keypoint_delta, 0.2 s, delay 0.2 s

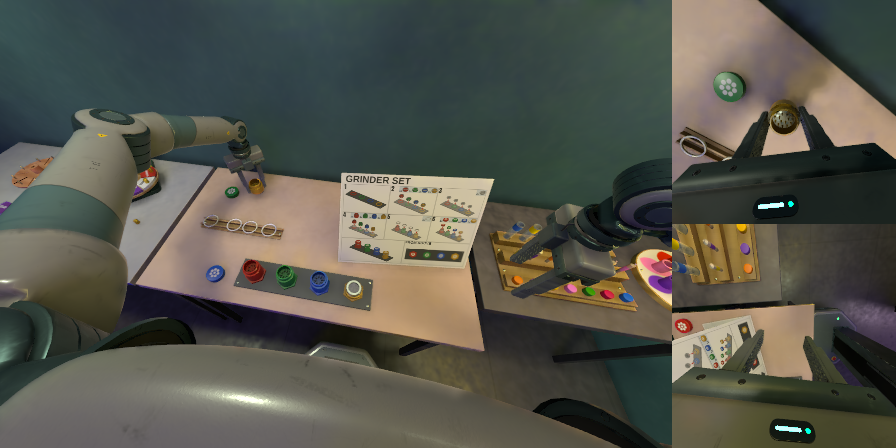R 402 468 189, 0 100 0, -38 0 -93, 74. L -333 675 660, 0 100 1, 84 0 54, 55. Base. Head 10 55. Camera 1519, 0 82 57, 100 0 0

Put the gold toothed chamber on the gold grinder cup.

R500500499500499501500500501 L564474429465501521535501476 B500500500
